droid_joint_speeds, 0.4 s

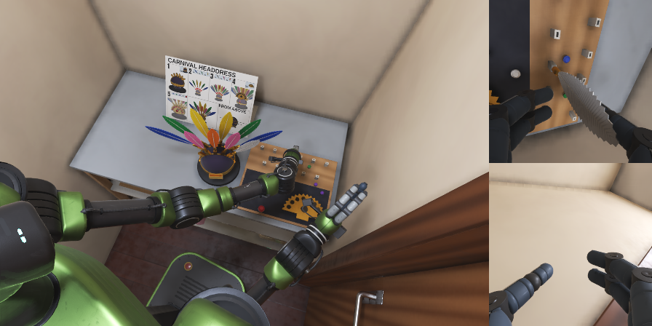R joints 20 -20 141 1 -26 -1, 485 -370 1351, 66 -24 71, -66 24 71, 38, tips 0 -28 145, 12 27 147, -12 27 147. L joints -42 39 43 -65 -49 -90, 690 -184 946, 45 -7 -89, 87 23 43, 39, tips 0 29 146, 12 -28 146, -12 -28 146. Torso joints 723. Base. Camera 147 -226 2022, 38 19 -91, 45 -89 0

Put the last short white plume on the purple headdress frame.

[0.00, 0.00, 0.00, 0.00, 0.00, 0.00, 0.70, 0.000, 0.000, 0.000, 0.000, 0.000, 0.000, 0.000, 0.000, 0.000, 0.00, 0.00, 0.00, 0.00, 0.00, 0.00, 0.89, 0.000, -0.014, -0.002, 0.000, 0.028, -0.008, 0.000, 0.028, -0.008, 0.000, 0.000, 0.000, 0.000]
